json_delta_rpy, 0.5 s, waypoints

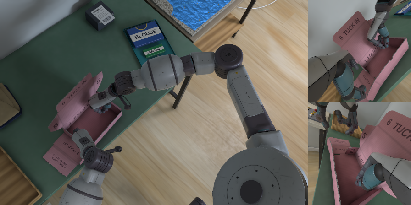R 775 -18 73, -1 0 -100, 58 81 -1, 0, tips 21 48 153, 25 64 155, 8 55 86. L 684 170 140, 14 13 -98, -98 19 -11, 39, tips 22 -17 145, 22 -99 147, 9 -54 92. Base. Camera 312 320 1509, 20 -35 -91, -71 -70 11

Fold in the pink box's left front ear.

{"right": {"position": {"x": 0.0, "y": 1.5, "z": -11.1}, "rotation": {"roll": 0.0, "pitch": 0.0, "yaw": -1.0}, "thumb": {"thumb_x": -0.2, "thumb_y": 3.2, "thumb_z": -0.9}, "index": {"index_x": -0.1, "index_y": -2.6, "index_z": -0.9}, "middle": {"middle_x": 1.0, "middle_y": 0.0, "middle_z": 1.6}}, "left": {"position": {"x": -93.9, "y": 24.8, "z": -40.7}, "rotation": {"roll": -8.8, "pitch": -2.1, "yaw": 8.2}, "thumb": {"thumb_x": 0.2, "thumb_y": 0.3, "thumb_z": 0.0}, "index": {"index_x": -0.3, "index_y": 0.1, "index_z": 0.0}, "middle": {"middle_x": 0.0, "middle_y": 0.0, "middle_z": 0.1}}}
